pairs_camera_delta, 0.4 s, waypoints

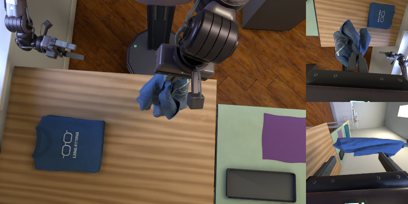R -311 -203 940, 97 23 1, 5 -14 -99, 110. L 42 -60 549, -22 19 96, -97 -12 -20, 5. Base. Camera 2074, 1 -14 -99

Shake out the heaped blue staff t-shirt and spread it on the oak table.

R: position x=+1 y=+0 z=+11 rotation rx=+0.0 ry=+0.0 rz=+0.1 | L: position x=+3 y=+1 z=+4 rotation rx=-7.1 ry=+8.7 rz=+10.9 grip=-1 | base forward=+0 left=+0 turn_left=+0.0
